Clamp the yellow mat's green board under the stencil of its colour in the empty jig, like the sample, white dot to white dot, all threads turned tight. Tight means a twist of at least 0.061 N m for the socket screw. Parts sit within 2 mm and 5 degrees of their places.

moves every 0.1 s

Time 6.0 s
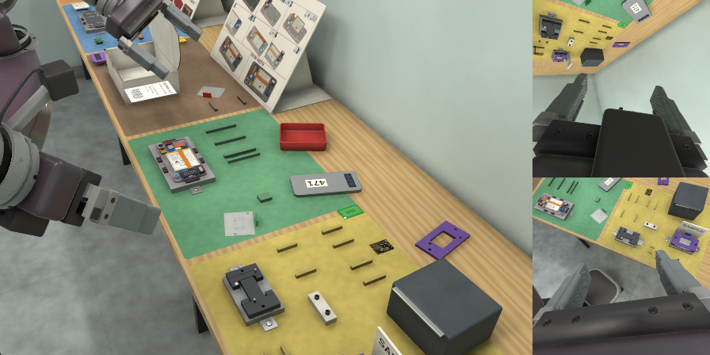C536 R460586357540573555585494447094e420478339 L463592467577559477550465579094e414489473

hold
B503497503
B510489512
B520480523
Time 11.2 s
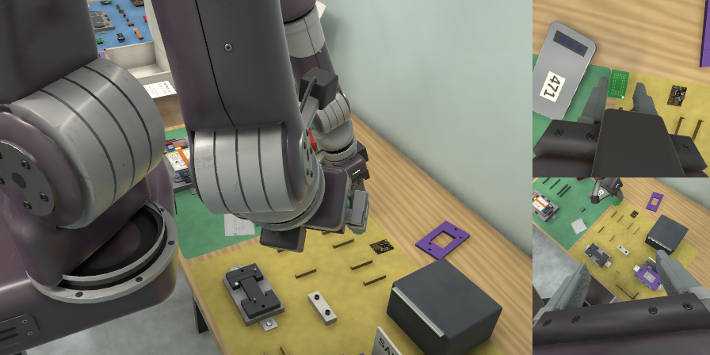C536 R510586354523573564596494472094e477478326 L543660448530594515543500410039e494543432

L503514504501500500500
L503515505
L501510503
L501504501
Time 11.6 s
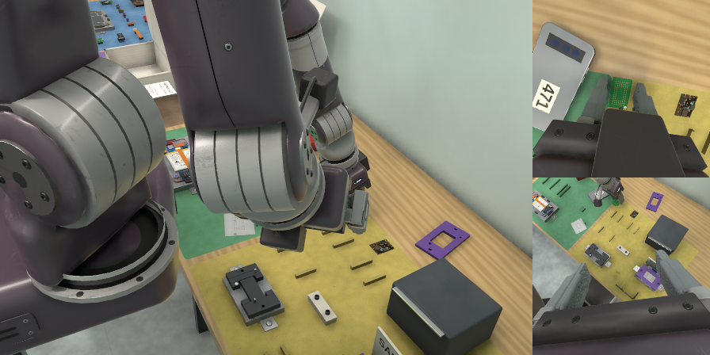C536 R511586354523573564596494472094e477478326 L545666450530594515543501410039e495549433

L500502500
L500501501
hold
L500501501
L499501500
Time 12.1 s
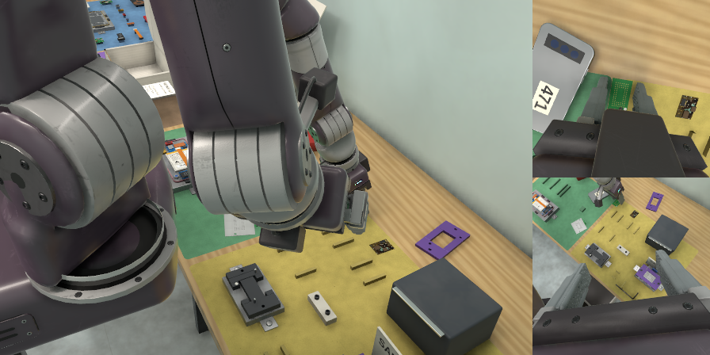C536 R510586354523573564596494472094e477478326 L545666450530594516543501410039e496550433

hold
hold
L499501500500500500461
hold
hold
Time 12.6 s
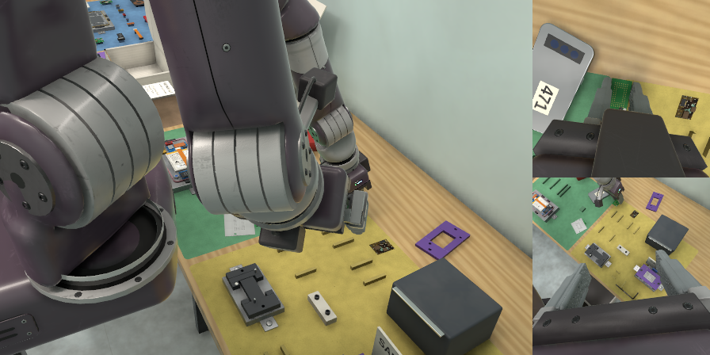C536 R510586354523573564596494472094e477478326 L545666450530594516543501410029e496550433

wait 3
L499498500
L499494500
L498487499500501500500
L495480497500503501500
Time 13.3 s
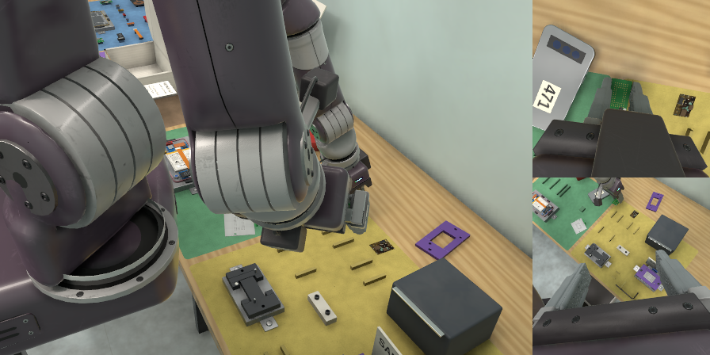C536 R511586354523573564596494472094e477478326 L545664450530594516543501410029e495547433

L489473490500507504500
L483469483500512506500
L478468477500517508500
L474470473500520509500
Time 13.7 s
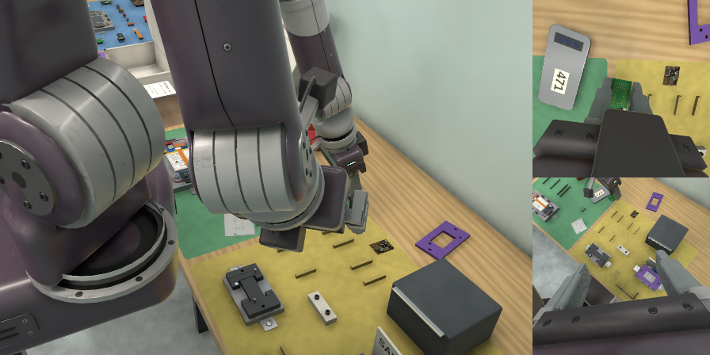C536 R510586354523573564596494472094e477478326 L539650443526596511526504403029e496531431

L470477470500522508500
L468483467500525508500
L468490467500525506500
L470496470500523504500
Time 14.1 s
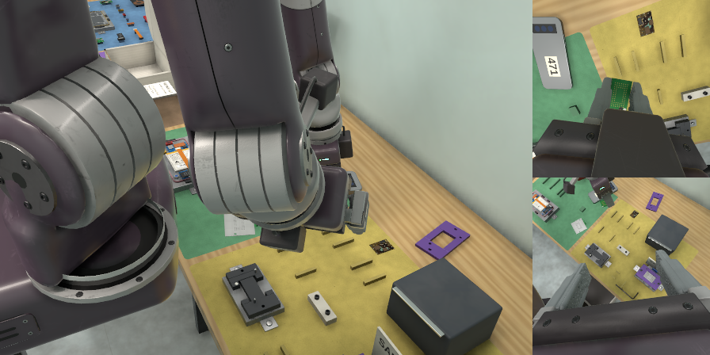C536 R511586354523573564596494472094e477478326 L527642430518598504490506401029e495519424

L480499479500517499500
L488500487500511495500
L491500492500507493500
L491499491500507493500
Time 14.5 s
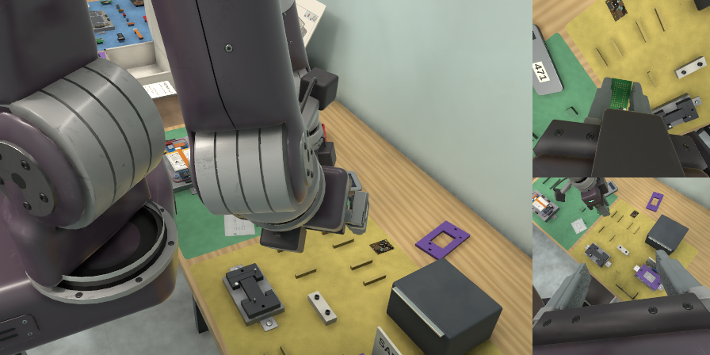C536 R510586354523573564596494472094e477478326 L522642423524597501472508404029e483521421

L488499486500510494500
L483500479500515495500
L475501472499522498500e469505492
Re498501501 L469503466497527500500e475505493
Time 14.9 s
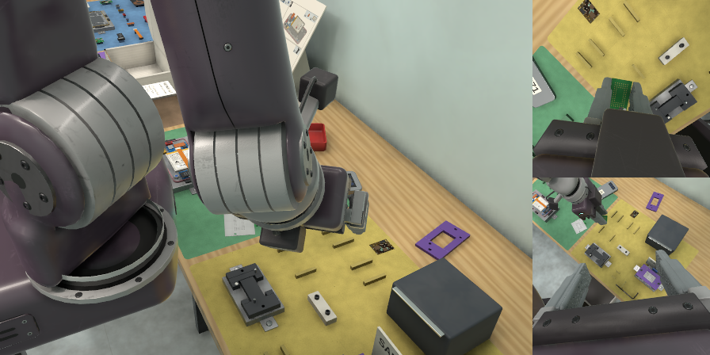C536 R510586354523573564596494472094e477478326 L515642414531595494451511414029e467524417

L468509463496528501500e490506493
L470516462495528501500e503509491
Re501500500 L472524463495528502500e508517490
Re502500500 L474525468496525501500e509520490
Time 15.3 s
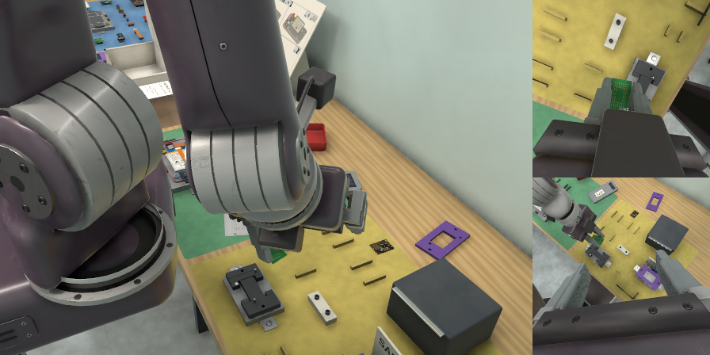C536 R510586354524573564596494472094e477478326 L502649397523595477419505442029e466529413

L477519479496517501500e508515493
Re501500500 L482513489497510501500e505510497
L489506496e503505499
L496501500500501500500
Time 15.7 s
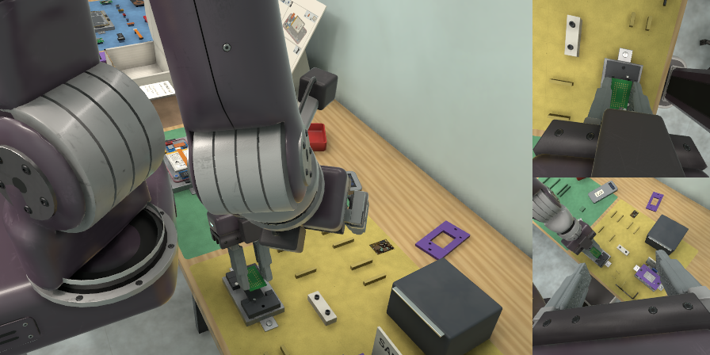C536 R510586354524573564596494472094e477478326 L495655391517594470410503457029e468533411

hold
hold
L500507501
L500513502e509512500
